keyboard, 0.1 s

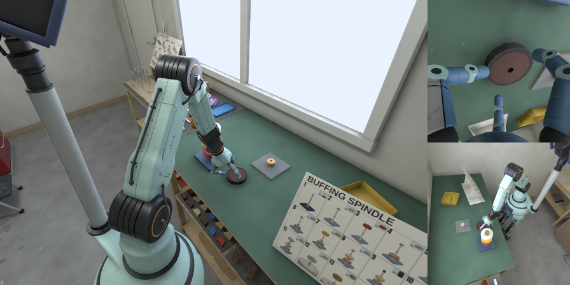R 26 782 781, 32 95 6, 93 -32 19, 85, tips 0 -24 132, 55 32 146, -55 32 146. Base. Camera 824, -4 61 79, 100 6 0

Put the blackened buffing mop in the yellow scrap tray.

> f1 z8 index 2 1 0 middle -2 1 0
